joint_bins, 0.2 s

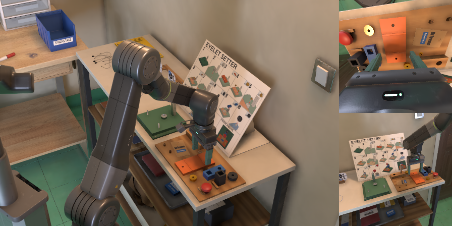R joints -2 37 89 0 54 27, 544 -44 50, 0 0 -100, 42 91 0, 80. Torso joints 425. Base. Camera -492 -709 1136, 63 50 -59, 62 -79 0

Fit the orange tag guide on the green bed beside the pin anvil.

128 131 129 128 124 128 186 128 128 128 128
